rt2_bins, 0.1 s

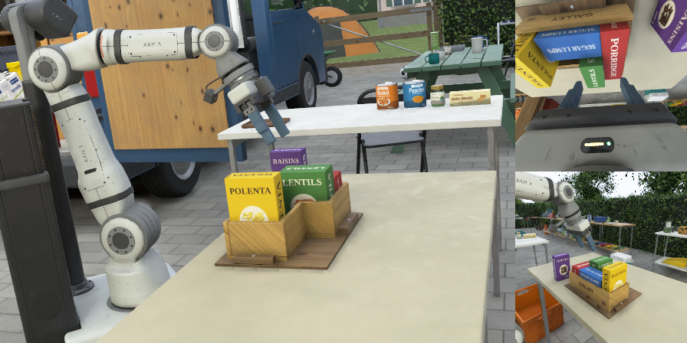R 355 -222 207, 32 -34 -89, 70 72 -2, 70. Base. Camera -139 -1410 442, 34 91 -23, 92 -37 -12

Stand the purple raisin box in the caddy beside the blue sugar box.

0 137 143 127 128 126 127 92 128 128 128
